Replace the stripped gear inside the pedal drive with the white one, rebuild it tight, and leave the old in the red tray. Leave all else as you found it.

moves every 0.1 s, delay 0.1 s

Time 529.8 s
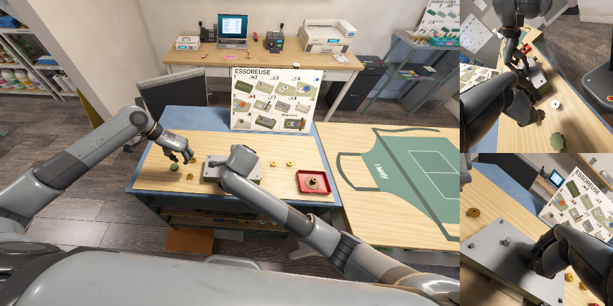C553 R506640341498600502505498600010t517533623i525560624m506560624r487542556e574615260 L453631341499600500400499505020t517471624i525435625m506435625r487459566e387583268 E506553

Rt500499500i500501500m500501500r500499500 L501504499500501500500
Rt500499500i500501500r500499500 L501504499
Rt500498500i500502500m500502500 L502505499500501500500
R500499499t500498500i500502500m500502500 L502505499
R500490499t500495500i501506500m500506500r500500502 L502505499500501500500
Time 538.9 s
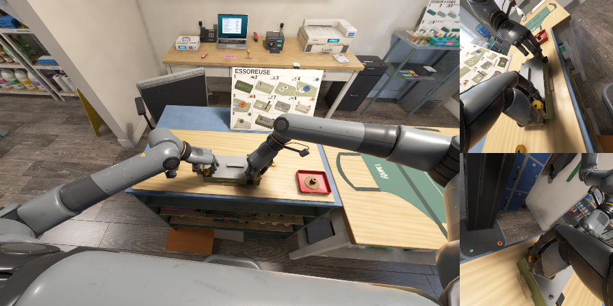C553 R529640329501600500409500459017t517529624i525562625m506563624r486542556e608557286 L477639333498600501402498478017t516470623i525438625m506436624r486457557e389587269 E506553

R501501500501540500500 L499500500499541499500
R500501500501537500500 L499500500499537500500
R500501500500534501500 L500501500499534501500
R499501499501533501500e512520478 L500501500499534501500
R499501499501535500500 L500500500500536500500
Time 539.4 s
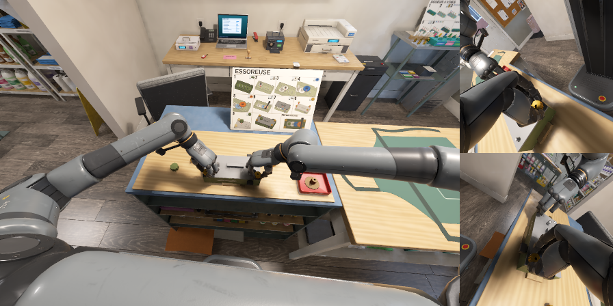C553 R528640329500600499406501533017t517530624i525563625m506563624r486542556e617554276 L477639333499600500414499552017t516470623i525438624m506436624r486457557e398585285 E506553

R499501499501540500500 L500500501500539500500
R499501499501544500500 L500501501500544501500
R499501500501547500500 L500501501500547501500e526486529
R499501500501548499500 L500501501500547500500t503484496e522469533
R499501500501548499500t501517495m500494498 L500501501500547500500e522458534
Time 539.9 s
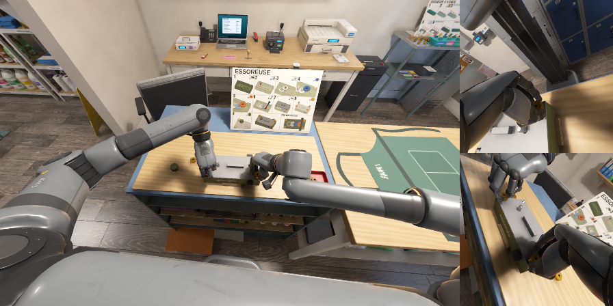C553 R528640329499600499456501590017t517530624i525562625m506563624r486542556e618575265 L477639334500600500477500597017t516471624i525438624m506437624r486457557e411582300 E506553

R499501501501547499500 L500501501500547501500e523454530
R499501501500543499500 L500500501500542501500e522463522
R500501501500536499500 L500500501500534500500e517473514
R500500501500524499500 L499501500500523500500e511484508
R500500500500510498500 L499500500500510500500
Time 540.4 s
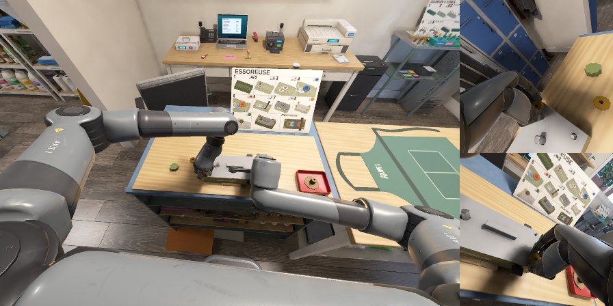C553 R527640329498600500536501593017t515529624i525562625m506563624r486542556e602594269 L477639334500600500555500584017t517471624i525438624m506437624r486457557e423561314 E506553

hold
hold
R501500500500500500500t503513497i499493498m500495499 L500500499t501487497i500506499m500505499
R501499500t501504499i500498499m500498499 L501499498t500496499i500502499m500502499
R501499500500499500500t500499500i500501500m500501500 L501499499500499500500t500501500i500499500m500499500
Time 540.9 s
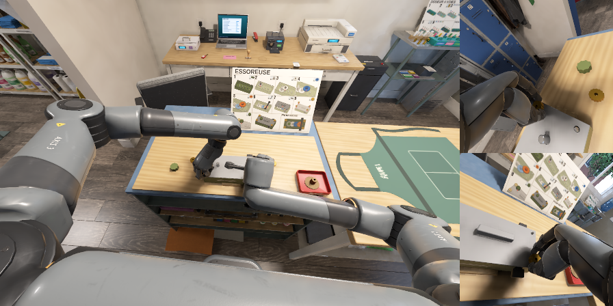C553 R527640329499600500544500590017t515529624i525562625m506563624r486542556e600596270 L478639334500600500563500578017t517471624i525438624m506437624r486457557e424560314 E506553

R500499500500497500500i500501500m500502500 L501499499500496500500t500501500i500499500m500498500
R500499499500488500500t500499500i500502500m500503500 L501499499500487500500t500501500i500498500m500498500
R500500499500476500500t500499500i500503500m500503500 L500500500500476500500t500502500i500498500m500497500
R500500498500463500500t500495500i501507500m500505500r500499502 L500500501500463500500t500505500i501493500m500494500r500501502e486501494
R501500498500453500500t500493499i501508500m500506500r500499505 L500500501500453500500t500506499i501492500m500494500r500501505
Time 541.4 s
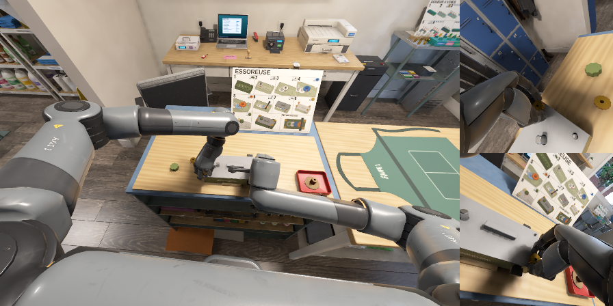C553 R528640329500600500526500597022t516526624i525565625m506566624r486542556e605592268 L478638334499600500546500589022t517474624i525436625m506435624r486457557e422561313 E506553

R501500498499449500500t501495500r500499505 L499500500500449500500t500504499i501494500r500501505
R500499499499449501500t501498500i500502500m500502500r500499505e525454497 L499500500500449499500t500501500r500501505e467497484
R500499499500449501500t501501500r500499505 L499500500501450499500m500499500r500501505
R501499500500451501500r500499505 L499499499500452499500t500499500r500501505
R501499501499457501500 L499499498500457499500
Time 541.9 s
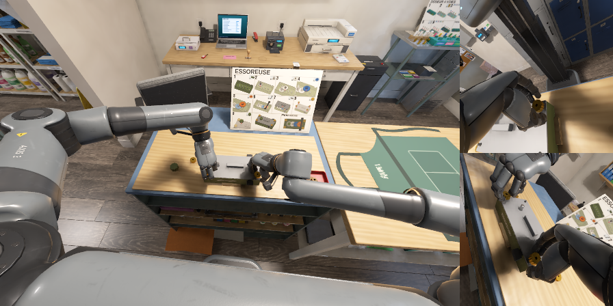C553 R528640328501600499438501578034t516521624i526572625m506571625r487541563e619570266 L477639334499600501456499590034t517479624i526428625m506429624r487459563e407560306 E506553

R501499502499464501500 L500500499500463499500e475490480
R500499501499466501500 L500500499500466499500
R501499501500467500500 L501500499500467500500
R500499501500465500500 L500500499501465500500
R500499500499461500500 L499500499501462500500
